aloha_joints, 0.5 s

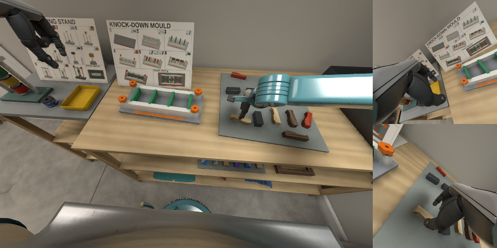R joints 107 45 -111 120 49 -78 100, 519 -202 890, -1 0 -100, 96 -29 0, 26, tips 15 18 124, 15 75 126, 7 43 74. L joints 120 75 -76 119 79 -96 55, 466 363 1125, 1 0 -100, -97 -25 -1, 26, tips 15 -18 124, 15 -76 125, 6 -43 74. Torso joints 248. Base. Camera 164 5 1290, 57 4 -82, 7 -100 0
[2.092, 1.303, -1.319, 2.082, 1.375, -1.681, 0.963, 0.27, 0.015, -0.018, 0.124, 0.015, -0.076, 0.125, 0.006, -0.043, 0.074, 1.873, 0.787, -1.930, 2.087, 0.853, -1.358, 1.746, 0.27, 0.015, 0.018, 0.124, 0.015, 0.075, 0.126, 0.007, 0.043, 0.074, 0.248, 0.000, 0.000, 0.000]

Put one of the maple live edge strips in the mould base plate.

[2.092, 1.301, -1.320, 2.078, 1.377, -1.682, 0.959, 0.27, 0.015, -0.018, 0.124, 0.015, -0.076, 0.125, 0.006, -0.043, 0.073, 1.872, 0.787, -1.930, 2.086, 0.853, -1.357, 1.746, 0.20, 0.015, 0.022, 0.124, 0.015, 0.069, 0.125, 0.006, 0.043, 0.073, 0.248, 0.000, 0.000, 0.000]
